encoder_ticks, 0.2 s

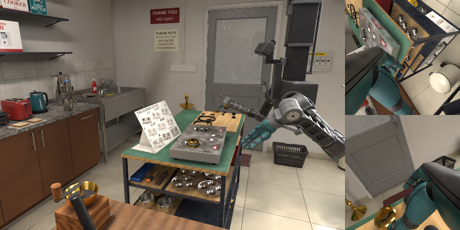R joints 1 38 29 89 -22 -81 128, 398 -811 935, 50 -60 -62, -76 -65 1, 52, tips 15 1 125, 15 93 125, 6 44 74, -10 41 66. L joints 143 122 -105 103 -80 95 56, 346 642 1105, 71 29 -64, -3 92 38, 96, tips 15 12 123, 21 -106 124, 4 -106 125, -13 -107 122. Torso joints 337. Base. Camera 521 1617 1496, 16 -95 -26, -99 -16 0
2056,2478,2384,3058,1799,1125,3510,52,15,1,125,15,93,125,6,44,74,-10,41,66,3672,3441,855,3217,1139,3132,2690,96,15,12,123,21,-106,124,4,-106,125,-13,-107,122,337,0,0,2048

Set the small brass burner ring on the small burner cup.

2108,2489,2345,2965,1781,1170,3533,52,15,0,124,15,93,125,6,44,75,-10,41,66,3672,3441,855,3217,1139,3132,2690,96,15,12,123,21,-106,124,4,-106,125,-13,-107,122,337,0,0,2048
